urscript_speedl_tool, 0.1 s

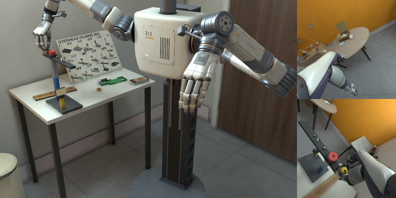R -574 525 1704, 0 100 -1, -43 0 -90, 18, tips 14 28 124, 25 61 126, 6 60 125, -10 41 57, -21 40 52. L 125 408 816, 0 100 0, 53 0 85, 96, tips 15 12 123, 21 -106 124, 4 -106 125, -13 -107 122, -28 -104 102. Base. Camera 841, 0 45 90, 100 0 0

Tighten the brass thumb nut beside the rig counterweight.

speedl(in_tool([-0.006, -0.001, 0.000, -0.03, 0.02, 2.03]), a=5) # right
rq_move(248) # right
set_thumb([0.000, 0.000, 0.000]) # right
set_index([0.000, 0.000, 0.000]) # right
set_middle([0.000, 0.000, 0.000]) # right
set_ring([0.000, 0.000, 0.000]) # right
set_little([0.000, 0.000, 0.000]) # right
speedl(in_tool([0.000, 0.000, 0.000, 0.00, 0.00, 0.00]), a=5) # left
rq_move(0) # left
set_thumb([0.000, 0.000, 0.000]) # left
set_index([0.000, 0.000, 0.000]) # left
set_middle([0.000, 0.000, 0.000]) # left
set_ring([0.000, 0.000, 0.000]) # left
set_little([0.000, 0.000, 0.000]) # left
set_base([0.000, 0.000, 0.00])
